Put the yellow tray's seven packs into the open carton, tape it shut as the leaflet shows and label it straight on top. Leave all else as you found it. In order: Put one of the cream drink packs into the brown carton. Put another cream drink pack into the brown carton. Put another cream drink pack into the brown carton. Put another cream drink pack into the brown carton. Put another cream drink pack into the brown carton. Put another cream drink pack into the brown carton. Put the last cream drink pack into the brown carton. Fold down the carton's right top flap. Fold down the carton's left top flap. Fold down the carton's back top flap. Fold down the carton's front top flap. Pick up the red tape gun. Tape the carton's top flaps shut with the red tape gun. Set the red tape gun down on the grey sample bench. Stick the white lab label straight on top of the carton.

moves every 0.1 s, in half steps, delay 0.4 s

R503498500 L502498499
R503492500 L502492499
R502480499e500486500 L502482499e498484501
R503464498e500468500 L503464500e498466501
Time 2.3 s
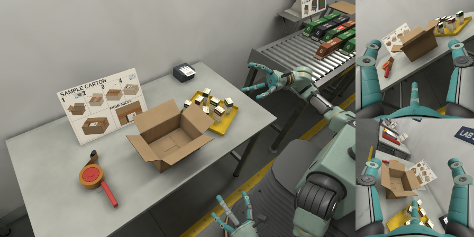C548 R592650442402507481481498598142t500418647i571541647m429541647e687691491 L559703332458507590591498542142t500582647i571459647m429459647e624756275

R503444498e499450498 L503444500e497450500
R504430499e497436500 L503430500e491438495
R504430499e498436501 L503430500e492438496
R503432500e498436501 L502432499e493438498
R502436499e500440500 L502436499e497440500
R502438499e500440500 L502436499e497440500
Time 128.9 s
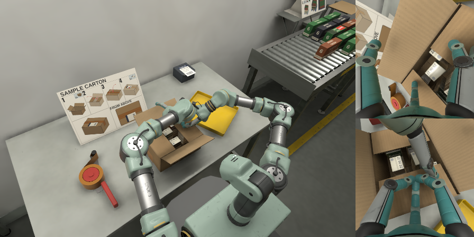C548 R525720439427564476504538592000t500493646i509504646m496505646e634682428 L498714444463578550593532520142t500582647i571459647m432461648e474665361

R554446521500502500500t500502498 Lm497502500
R579428527
R606432526499502506500i496498498 Lm497501499
R627448520498504507500t500503499 Lm496501499
R641472512497504510500 L500504497499500498500m496500498
R645492501496504511500t500497501i500500501m499501501
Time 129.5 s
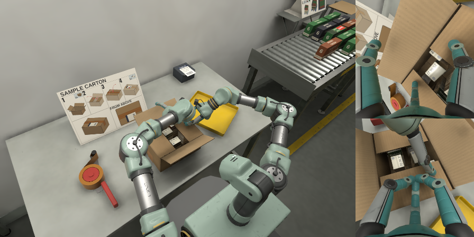C548 R531714442427564477504538592000t500493645i509503646m495505647e638681426 L498714445463578550593531519142t500582647i571459647m431461648e474665361

R638514476497504510500t500499501i498499501 Lm495500498
R625530446i498499500
R604544415499502506500t500501500i497498500 Lm496500498
R579552393i498500499m500501499 Lt500502499
R548556379t500506495i488494492m511494492
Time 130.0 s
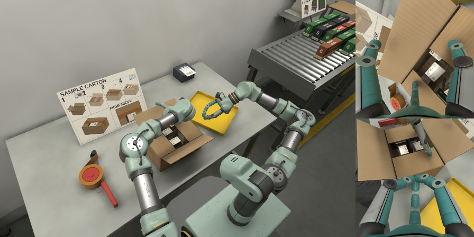C548 R556709444423559478504540591002t500491646i509504647m494506647e657682414 L498714445464578550593531519142t500581647i571459647m430460647e474665361

R517554375t500515490i478488483m521488483 Lm496500499
R471546384t500516489i477487481m523487482 Lm496499499
R427528402t500509494i485492489m514493490
R403504431t500502499i493497496m505498497 Lm497500500
R401476463t500498501i497500499m501500500 Lm498500500
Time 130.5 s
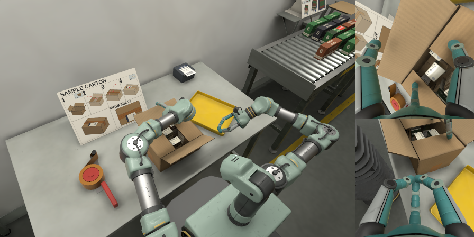C548 R571719426421557478504540591000t500493645i507502646m496504645e673683395 L498714445463578550593531519142t500582647i571459647m429460646e474665361

R415452498t500499500i497500499
R430436527m501499499 Lm499500500
R437432549i498498498 Lt500502500
R437440562e434490569 Lm500502500e502508503
R435460573 Le503498500
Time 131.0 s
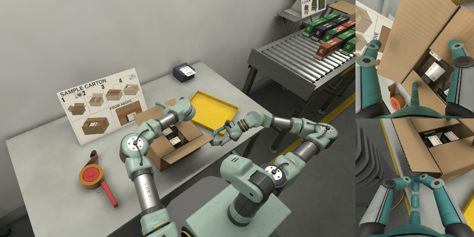C548 R556720414421558478504541591000t500491645i506503646m494505646e668683402 L498714445464579550593531519142t500582646i571459647m427459646e474665361

R436484580i499499499
R441514581 Lm500502500
R446538574m503500499 Lm501502500
R457550559
R466552544 Lt500500499
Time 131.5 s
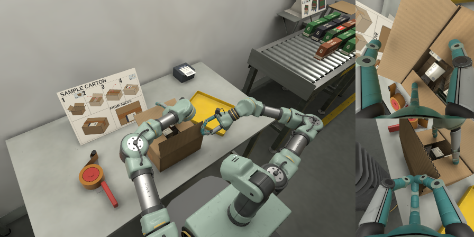C548 R544711425421557478504541591000t500490645i506502645m493505646e657682414 L498714445463579550593531520142t500583647i571459647m428458646e474664361

R476540528 Lm500503501
Rt500502499
R492514503500500500500 Lm501502501
Lt500499501
hold
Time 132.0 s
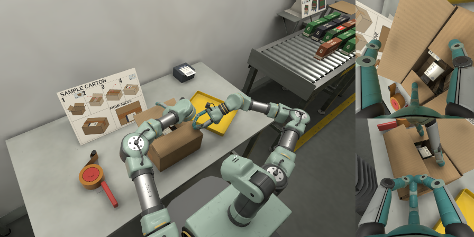C548 R537718436421558478504541591000t500489645i507502646m494501645e648684421 L498714445463578550593531520142t500583646i571459647m428459646e474664361

hold
Rm501505500
L495496494500502497500
L490474490506504495500
Rt500501499 L481446482510506490500t500499500
L472408474518510484500m500500501
Rm500505501 L462390464522514476500m500499500
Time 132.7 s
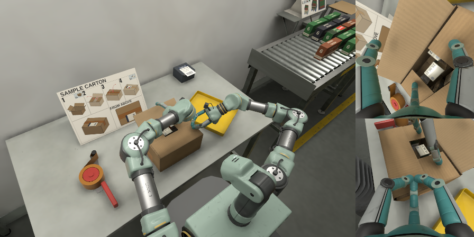C548 R537719437421558478505541591000t500489645i508502646m495500644e647684421 L498714445464579550593531519142t500582647i571459647m429459646e474664361

L451392460526516468500
L443410458525520463500t500501500e383522421
L435430459523522462500
L431448460522524460500
L427462461522524460500
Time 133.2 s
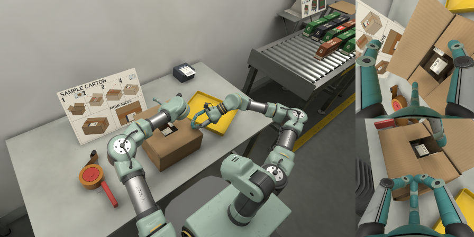C548 R537719437421558478505541591000t500489645i508502646m495501644e647684421 L494700440476576560597519516142t500581647i571459647m429460647e461659352

Ri497499498 L424470460521524458500
L421476460521524458500
L419478461519524460500
L419482461519526460500
Ri497499499 L416486466521524458500
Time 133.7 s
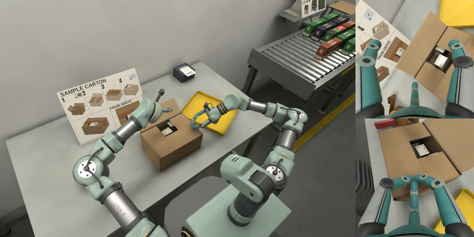C548 R537719437421558478505541591000t500489645i508502646m495501644e647684421 L482690434505569572600491502142t500582647i571459647m429460647e440669336

L412494472521524458500
L412512487521522461500
L415538515517520469500
L427564544513514477500
L448582570
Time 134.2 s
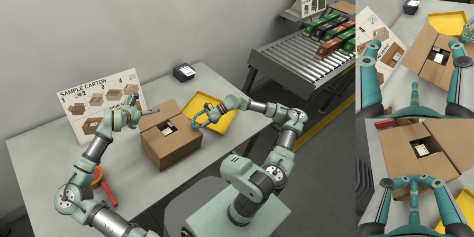C548 R537719437421558478505541591000t500489645i508502646m496501644e647684421 L468686427534555577593466483142t500582647i571459647m429459647e429685322

L481584586
L525566594
R495506494 L562538586
L586500562
L589470530
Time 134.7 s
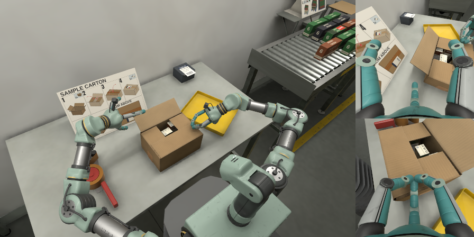C548 R537719437421558478505541591000t500489645i508502646m496501644e647684421 L456697435549542576584454472142t500582647i571459647m429459647e432697325

Rm499505501 L575448490e506490511
L564442458e489490489
L561446435e477494470
L565460424m503506503
L566484419
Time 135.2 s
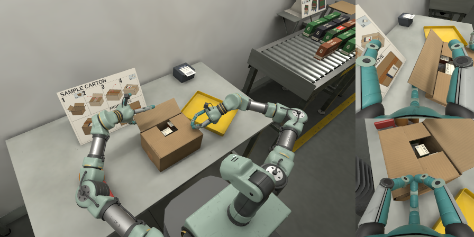C548 R537719437421558478505541591000t500489645i508502646m496501644e647684421 L469698447548543577585455472142t500582647i571459647m428455645e438697335

L564510420m505509504
L558538425m504513504
L548558435m503510503
L536564449m498508501
L526558465m492505499
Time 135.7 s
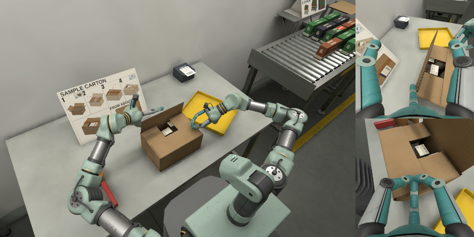C548 R537719437422558478505541591000t500489645i508502646m495501644e647684421 L479692434548542577585456471142t500583647i571459647m430453646e433697327

L517540479m488504497
Lm484502496
L504514492m481501494
Lm480499493
L499506496498500497500m480497493
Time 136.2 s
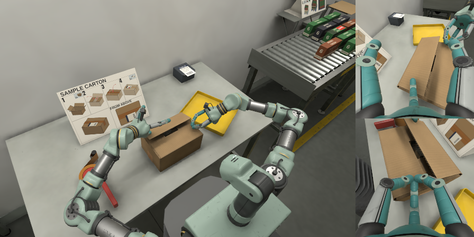C548 R537719437421558478505541591000t500489645i508502646m496501644e647684421 L486702426548542577585456471139t500582647i571459647m442462651e431705321

Lm482494493
Lm484494493
Lm485494493
Lm485493492
Lm485492492
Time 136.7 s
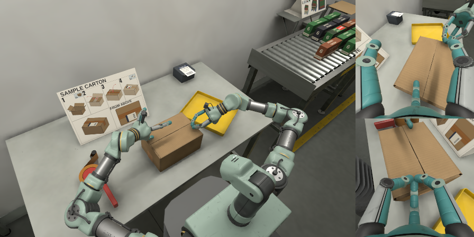C548 R537719437421558478505541591000t500489645i508502646m496501644e647684421 L487703425549542577584455471142t500582647i571459647m430466648e432706321

hold
Lm485491492
Lm485490491
Lm485489491
Lm485489491
Lm485488491
Lm485487490
Lm485487490
Lm485486490
Rt500502499 Lm485485490
Ri497499498 Lm485485490
Lm485485489
R497502492 L492504496m485485489
R500490490 L486492495m485484489
R505470484 L478474494
R514442476 L469450493
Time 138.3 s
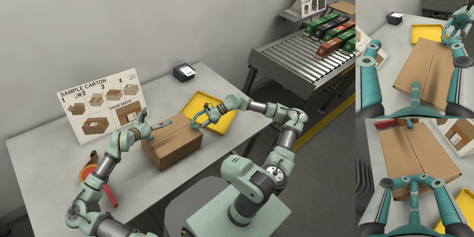C548 R537719437421558478505541591000t500489645i508502646m496501644e647684421 L487702425549541577584454471142t500583647i571459647m429462647e432706321

R527416469503500500500t500507497i490494494m507498496 L465426487
R541392468509504498500t500516492i480489485m517491487 L463400475m494495495
R556380474515506493500t500513493i482490486m516492487 L465384461t500493500i494503500m511509504
R568374483523510490500t500489502i504503499m493505501 L470376448t500487500i489506500m522517508
R577376491530512487500t500462506i536521505m460523507 L475380438t500489500i490506500m521516507
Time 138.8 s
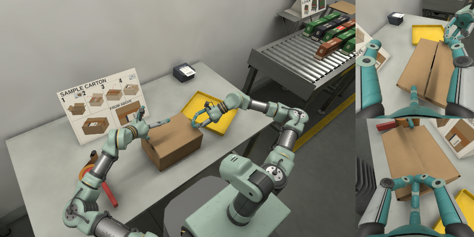C548 R538713435421558478504541591000t500491644i508502645m495505644e649682420 L484697425549542577584454472142t500582647i571459647m419449640e430701320

R580378496535514486500t500442503i550530503m446531505 L481394439t500492499i491506499m515511503
R580384499535514486500i544526502m455525502 L486410445t500496500i491506500m513508501
R576394500532514486500t500474497i526516497m474514496 L490432457t500497500i490506500m512507501
R563410499526512488500 L491450469t500497500i489506500m511507500
R550430499521510491500t500499499i503503498m497501498 L495470481t500495500i490506500m511507500
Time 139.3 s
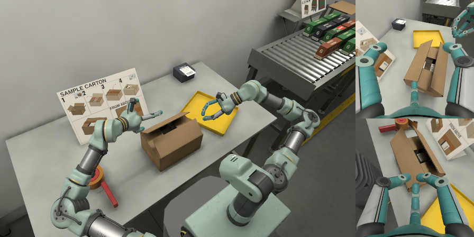C548 R550690433424565492512526596059t500461649i532516650m468521651e656677414 L478675416548542577584454472124t500570647i559466647m438464646e426688316

R534450499515506493500 Lt500493500i490506500m510506500
R519470498t500501500i499500500m501499500 Lt500491500i489506500m511506500
Rm501499500 Lt500490500i489506500m511506500
R502492496m501499500 Lt500490500i491505500m509506500
Ri499500500m501499500 Lt500490500i496502500m504503500
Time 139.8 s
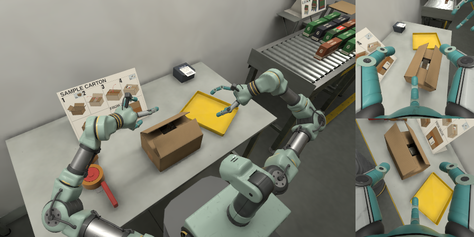C548 R562674433429570509521508598114t500435646i557532646m443534647e659674411 L476666411549542577584454472095t500563647i545475647m455474646e425682313

Lt500491500i497501500m503502500
Rt500501500i499500500m501498500 Lt500488500
Ri499500500 Lt500498500i496502500m503502500
Lt500492499i488507497m513507497
Lt500496500i500501500m501500500
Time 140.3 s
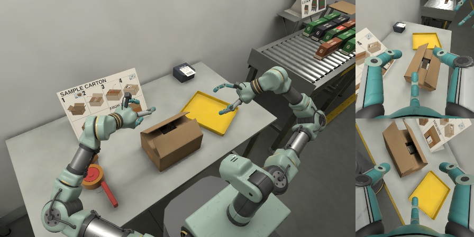C548 R564673434430570510521507598113t500436646i556532647m444533647e658673411 L476666411549542577584454472069t500548647i534480647m465480647e425682313

L498498497t500490499i493505498m508504498
Lt500499500i506497501m494497501
hold
Li506496501m494497501
hold
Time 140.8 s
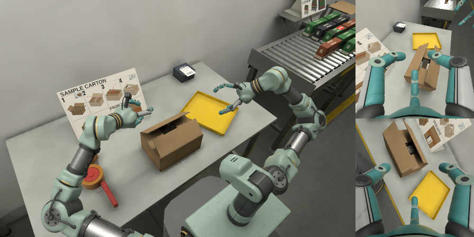C548 R564673434430570510521506598111t500437646i555532647m445532647e658673411 L476666411549542577584454472052t500537646i528484646m472484646e425682313

hold
hold
R500492497e499488498 L500492497
R500482497e500480500 L500482497e502490506
R500466497e500466500 L500466497e502476506
R500450497e498452501 L501450494e501458504
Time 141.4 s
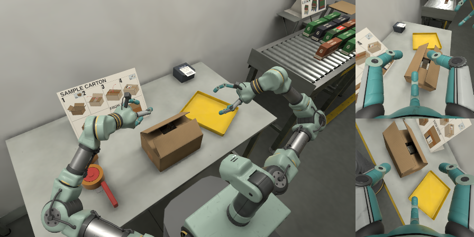C548 R564673434430570510521507598111t500437646i555532647m445532647e658673411 L476666411549542577584454472059t500538646i533481646m467481646e425682313

R499436496e495440504 L501436494e501444504
R499426496e494434505 L501428494e501434504
R499424496e492432506 L499426496e502432506
R500430497e495434504 L500430497e501434504
R500432497e495434504 L500432497e501436504
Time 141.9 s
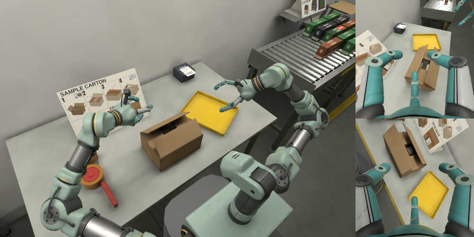C548 R564666434430570510521507598111t500437646i555532647m445532647e659667411 L476660411549542577584454472059t500538646i533481646m467481646e425677313

R500434497e497436502 L500434497e502438503
R499436496e497438502 L500436497e502440503
R499440496e497442502 L499440496e501444502
R499442496e497444502 L499442496e501446502
R499444496e497446502 L499444496e501448502
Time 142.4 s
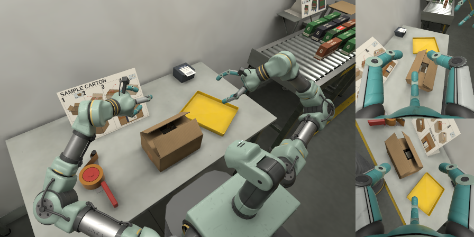C548 R564653434430570510521507598111t500437646i555532647m445532647e658655411 L476647411549542577584454472059t500538646i533481646m467481646e425664314

R500448497e498448501 L500448497e501452502
R500448497e498448501 L500450497e501452502
R500448497e498448501 L500450497e501452502
R499448496e497448502 L499448496e501452502
R499454496e498452501 L499454496e501456502
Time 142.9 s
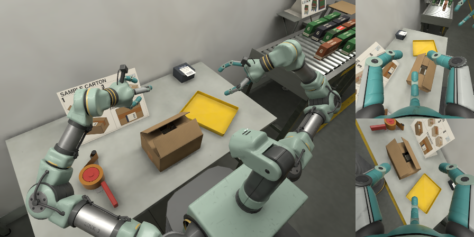C548 R564643434430570510521506598111t500437646i555532647m445532647e658644411 L476636411549542577584454472059t500538646i533481646m467481646e425653314

R499464496e500458500 L499464496e498464501
hold
hold
hold
hold
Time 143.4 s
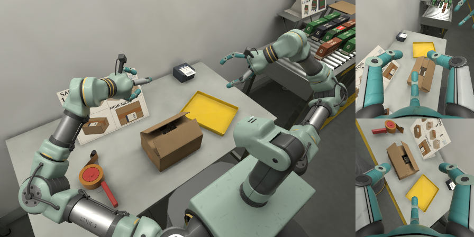C548 R564634434430570510521506598111t500437646i555532647m445532647e658635411 L476627411549542577584454472059t500538646i533481646m467481646e425644313

hold
B500497498
R499496496 B501489491
B501476481
B501462471
L517498509 B501451463
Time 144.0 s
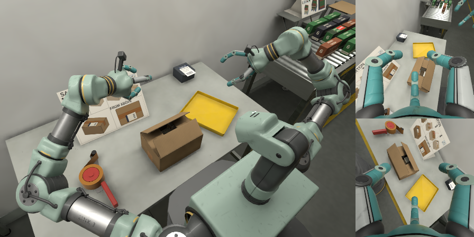C548 R564633434430571510521507598111t500437646i555532647m445532647e659633411 L476627411549542577584454472059t500538646i533481646m467481646e425643314

B502445457
B502443455
B501444457
B501450462
B501460469
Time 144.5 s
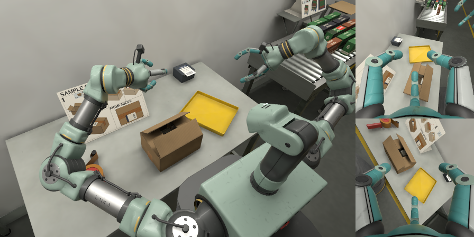C548 R593633445431570518532507595111t500437646i555532647m445532647e686634411 L504627431557542571581454463059t500538646i533481646m467481646e443643340

B501473478
B500486489
hold
hold
hold
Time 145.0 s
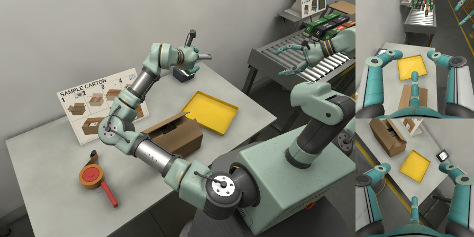C548 R628633453434570526542507590111t500437646i555532647m445532647e716633409 L538627450564542564576454454059t500538646i533481646m467481646e466643367

hold
hold
hold
hold
hold
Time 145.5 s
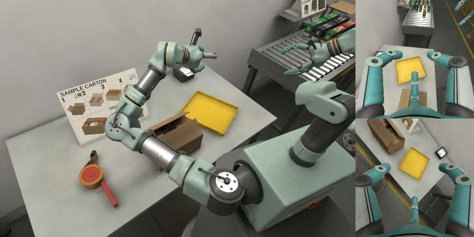C548 R629633453435571527543506590111t500437646i555532647m445532647e717633409 L538627451565542563575454453059t500538646i533481646m467481646e467643369

hold
L496498495
R500498497 L502498496499500498500
L508500494498502494500
L511500491495502486500
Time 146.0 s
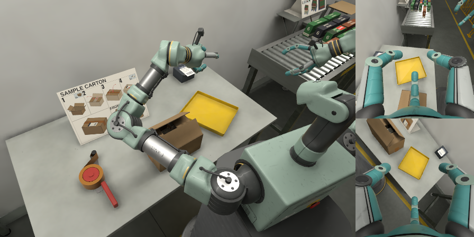C548 R630633453434570527543507590111t500437646i555532647m445532647e718633409 L540627452565542563575454453059t500538646i533481646m467481646e467643369

L514502489491504479500
L516502485487504470500
L521502481483504462500
L523502477479506453500e504556499
L525500473476506446500e506564498
